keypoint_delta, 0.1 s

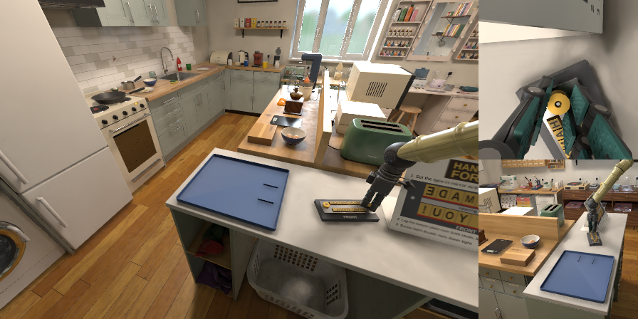R 521 572 496, 0 100 1, -67 0 -75, 23. Base. Camera 1506, 0 59 81, 100 0 0

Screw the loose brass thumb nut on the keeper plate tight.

R500499500508500514495501486 B500500500
